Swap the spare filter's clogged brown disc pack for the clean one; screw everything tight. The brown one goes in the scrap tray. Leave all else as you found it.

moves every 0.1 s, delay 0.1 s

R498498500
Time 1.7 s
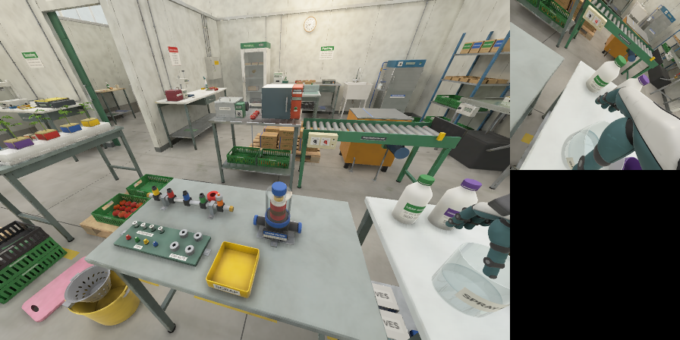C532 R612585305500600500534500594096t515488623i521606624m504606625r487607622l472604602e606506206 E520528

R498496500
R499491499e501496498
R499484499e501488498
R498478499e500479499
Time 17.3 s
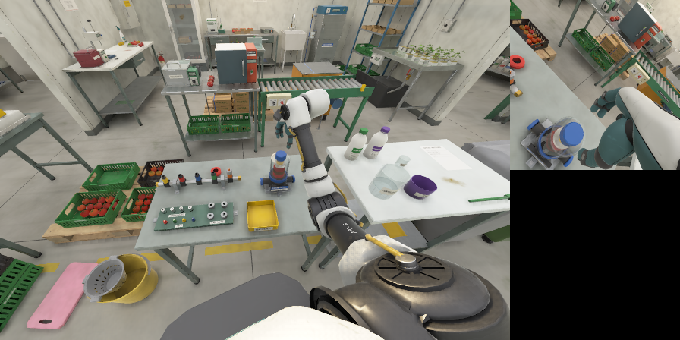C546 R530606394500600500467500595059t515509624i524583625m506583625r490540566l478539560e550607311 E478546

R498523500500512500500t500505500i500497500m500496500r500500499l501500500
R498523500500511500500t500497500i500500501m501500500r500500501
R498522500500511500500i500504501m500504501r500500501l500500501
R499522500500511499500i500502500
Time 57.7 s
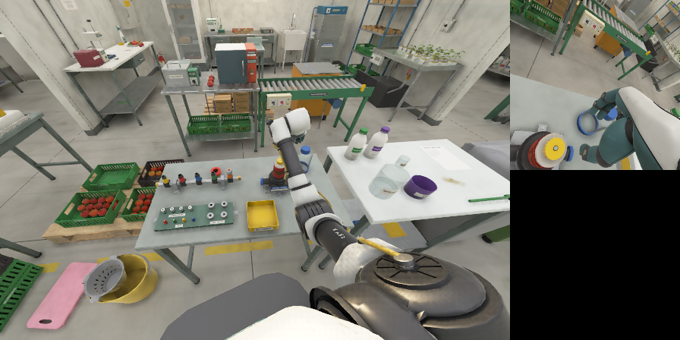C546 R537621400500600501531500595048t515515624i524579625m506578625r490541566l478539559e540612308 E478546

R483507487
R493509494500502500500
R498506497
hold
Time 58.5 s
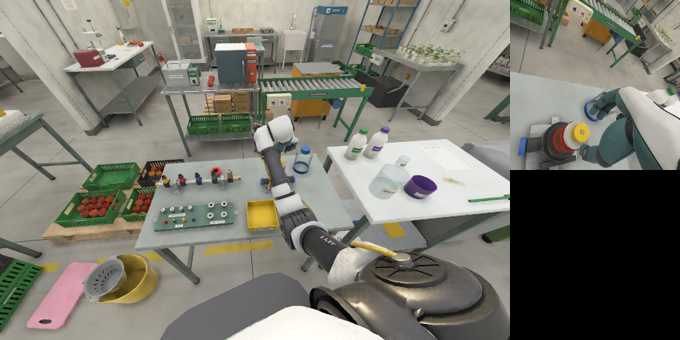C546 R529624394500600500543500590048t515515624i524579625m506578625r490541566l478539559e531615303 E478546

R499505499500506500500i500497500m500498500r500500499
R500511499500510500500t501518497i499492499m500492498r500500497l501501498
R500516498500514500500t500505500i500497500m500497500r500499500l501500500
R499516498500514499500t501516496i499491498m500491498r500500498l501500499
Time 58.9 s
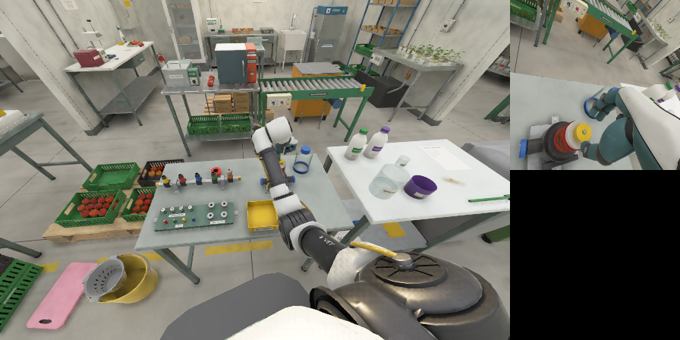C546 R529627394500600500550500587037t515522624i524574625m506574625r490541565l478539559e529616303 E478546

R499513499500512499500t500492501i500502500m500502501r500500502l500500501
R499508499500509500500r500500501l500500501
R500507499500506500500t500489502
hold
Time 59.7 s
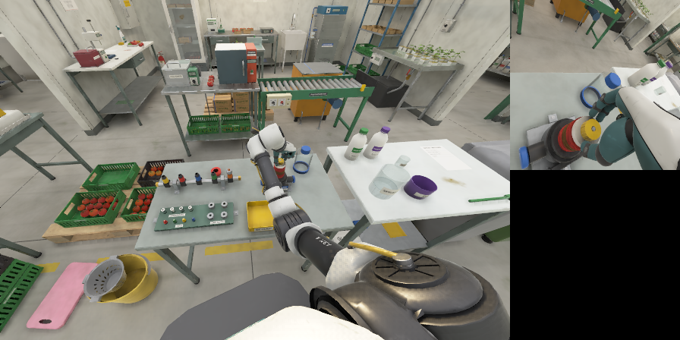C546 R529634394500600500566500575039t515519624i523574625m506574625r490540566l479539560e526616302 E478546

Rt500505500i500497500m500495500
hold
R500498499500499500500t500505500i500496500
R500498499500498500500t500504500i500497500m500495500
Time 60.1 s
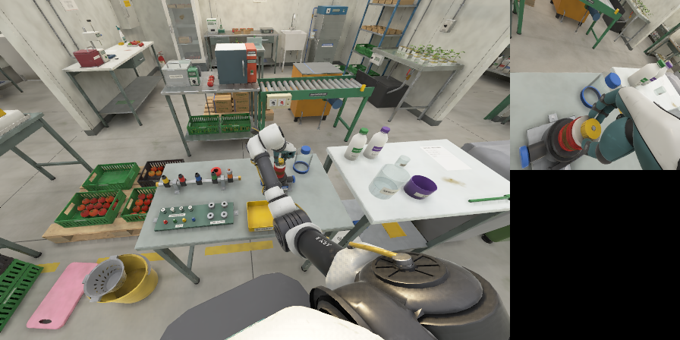C546 R529634394500600500566500575031t515523624i523571625m506569625r490540566l479539560e526616302 E478546

R500498498500498500500t500504500i500497500
R499498498501498500500t500499500i500497500m500495500
R499498499501498500500i500497501m501500500
R499498499500498500500i500497501
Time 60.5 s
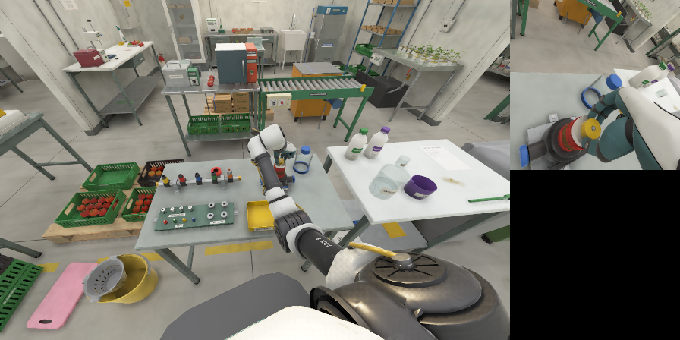C546 R529634394500600500564500577027t515524625i523568625m506566626r490540566l479539560e527616302 E478546

R499498498500494500500i500496500m500501500
R499498498500487500500t500508499m500496499
R499499498500474500500t502521494i499490496m499489496r500500498l500500498
R499498499500458500500t503531489i498485494m499484493r500500497l501500497
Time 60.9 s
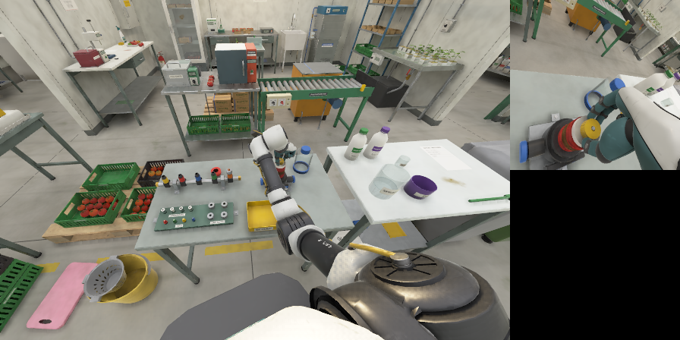C546 R529634394500600500553500585026t515525624i524566626m506566625r490540566l479539560e528617301 E478546

R499498499500446500500t502527491i498486496m499487495
R500498499500442501500t501524492i498487496r500500497l501501497
R499498499500440501500t501527491i498486496m500487495r500500497
R499498498500441500500t501530488i498484494m500485493l500500498
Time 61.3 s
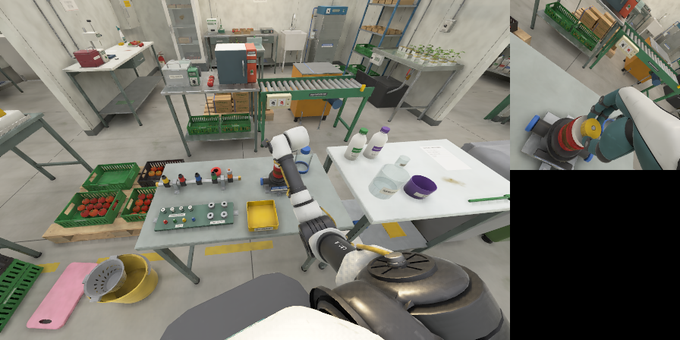C546 R529634395500600500482500598023t516527624i524566625m505565625r490540562l479540556e545619300 E478546

R499498498500441500500t502534486i498482494m500484493r500500497l500500498
R499498498500442501500l500500498
R500497498499445501500i497483494r500501497l500501498
R500498499499447501500m500483492l500501498
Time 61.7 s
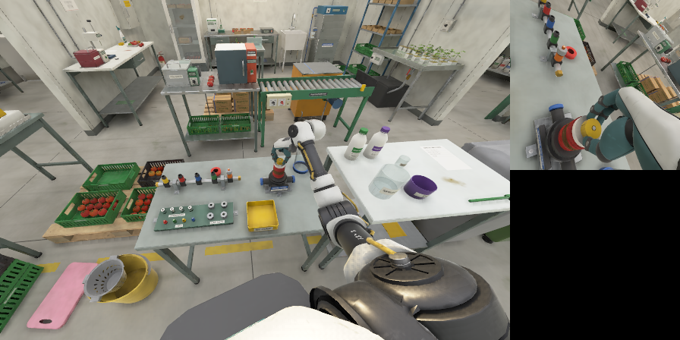C546 R529634394501600500416500554022t515527624i525565625m505565625r490540559l479540553e558610306 E478546

R500498499500452500500
R499497498500463501500r500501499l500501499
R500497498500475500500
R500498498500481500500t502526490i497486495m500486494r499501499l500501499
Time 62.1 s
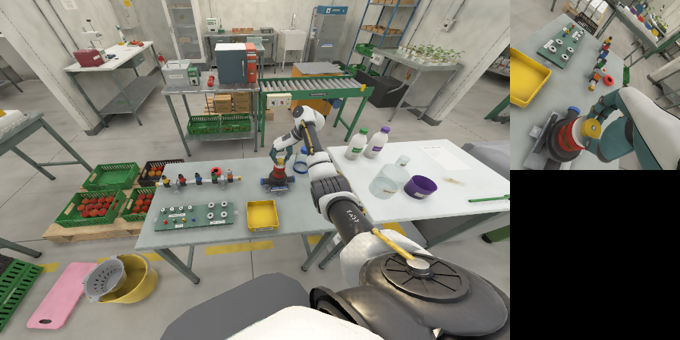C546 R529634394500600500400500497022t515527624i524565625m506565625r490541557l478541552e552597319 E478546

R500498498500482500500t501523492i498488496m500488495r499501499
R500498498500483500500
R500498499500483499500t501525492i498486496m500487495r500501499
R499497498500485499500t501523492i497487496
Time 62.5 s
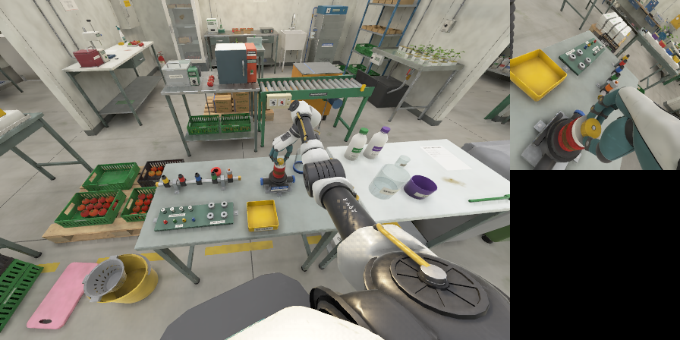C546 R529634395499600500404499472023t515527624i524566625m506565625r490542556l478542551e546587326 E478546

R499497497t501524491i497486495
R500497497501497500500t501525491m499486494
Rt501523492i498487496m499487495
Rt502527490i498486495m499486494
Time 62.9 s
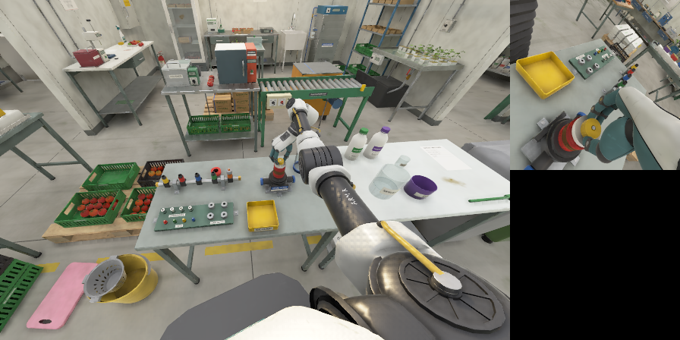C546 R529634394500600500408500462023t515527624i524566625m506565625r490543556l478542551e541578329 E478546

Rt502524492i498487496m500487495
Rt500510497i499494498m500494498
R499497498500502500500t500499500i500501500m500501500
R500497498500508500500t500497500i500503500m500503500
R500498498500515500500t500496500i500505500m500505500
R500499497500522499500t500494500i499506500m500506500r500500503l500499503
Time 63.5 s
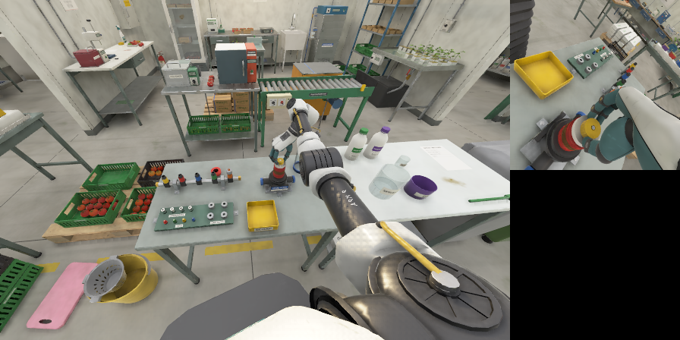C546 R529634395500600500406500466027t515525624i524568625m506567625r490543556l478542551e543581328 E478546

R499498497500528500500t500496500i499505500m500505500r500499504
R499498497500532500500i500502500m500502500r500498507l501498506
R499498498500536500500l500499503
R498498498500543500500i500499500r500500504l500500503
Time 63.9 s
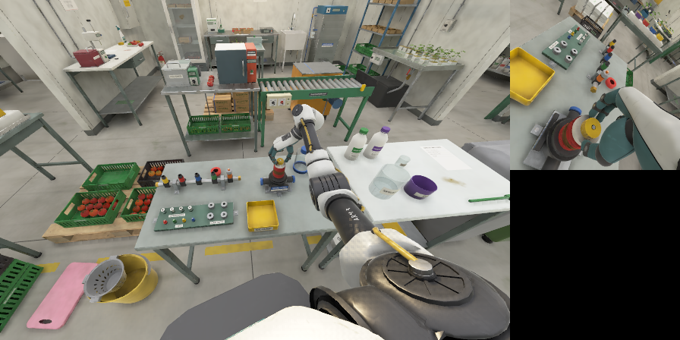C546 R529634394501600500400501502038t515521624i523574625m506573625r490541560l478541554e552597319 E478546

R498498498500550500500t500500501i500499500r500500502l500500502
R498498498501555501500r500500502
R498498498501556501500
R499498499500556500500r500500502l501500501
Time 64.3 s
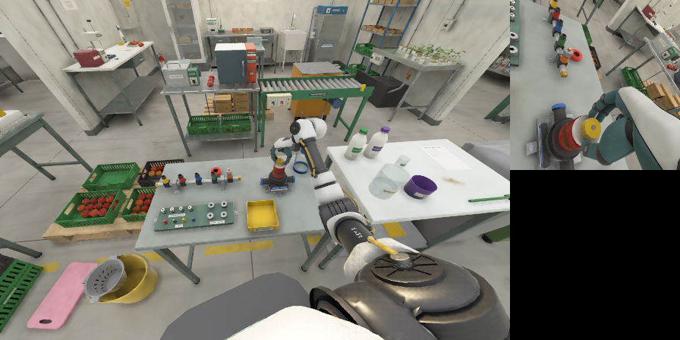C546 R529634394500600500423501564037t515520624i524573625m506573625r490541564l478540558e558610306 E478546

R499498499500557500500
R498498499500558500500
R498499499500559499500l500499501
R499499499499559499500
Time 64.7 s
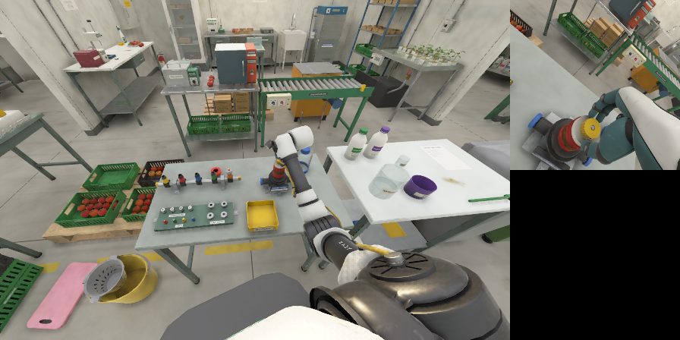C546 R529633394499600500492500600037t515521625i524573625m506573625r490541566l479540559e545619299 E478546

R499499499499559499500
R499499499499560499500
R499498499499559499500
R499498499499558499500
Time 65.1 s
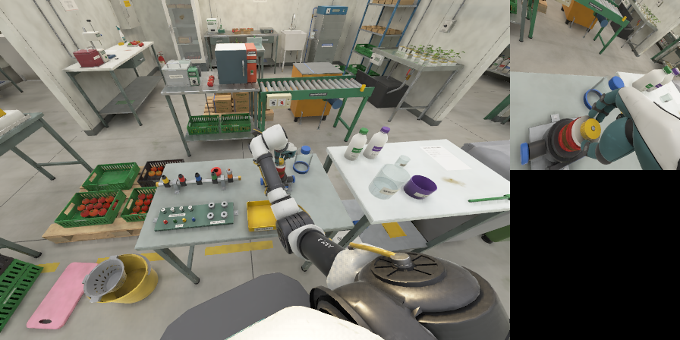C546 R530634395499600500568500574037t515521625i524573625m506573625r490541566l478539560e527616303 E478546

R499497499499554499500
R499497498500543499500
R499497497500524499500
hold
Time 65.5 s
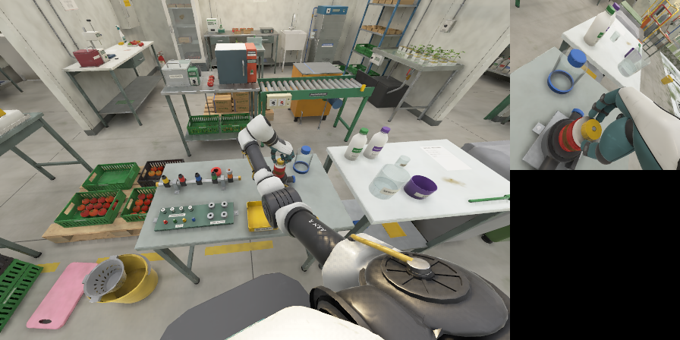C546 R530634394500600500600500509037t515521625i524573625m506573625r490541566l478539560e518601314 E478546

hold
hold
R500498499500499500500t500506500i500496500m500495500
R500498499500498500500i500495500
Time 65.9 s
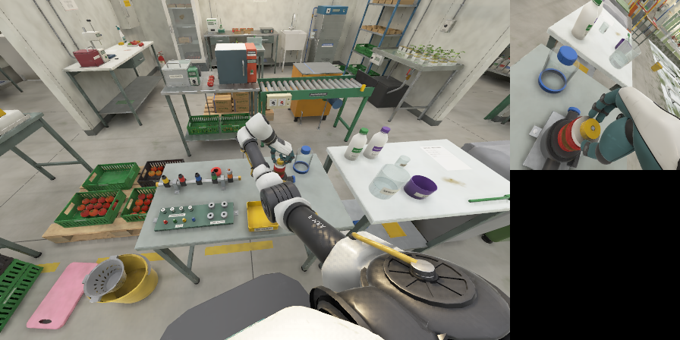C546 R529634394500600500600500501037t515521625i524573625m506573625r490541566l478539560e517599315 E478546

R500498499500498500500t500506500i500495500m500495500
R499499499500498500500t500501500i500495500m500495500
R500498499500498500500i500495500m500495500
R500498498500496500500t500503499i500499500m500499500
